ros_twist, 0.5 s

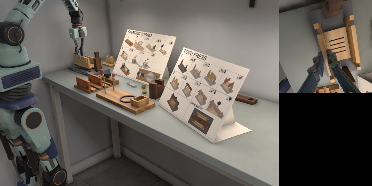R 571 131 116, 0 0 -100, 99 -16 0, 11. Base. Camera -751 -1356 612, 74 57 -37, 59 -80 -5

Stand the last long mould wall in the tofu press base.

twist: {linear: {x: -0.002, y: -0.005, z: -0.010}, angular: {x: 0.00, y: 0.00, z: 0.00}}
gripper: {position: 0.000}
cmd_vel: {linear: {x: 0.000, y: 0.000}, angular: {z: 0.000}}
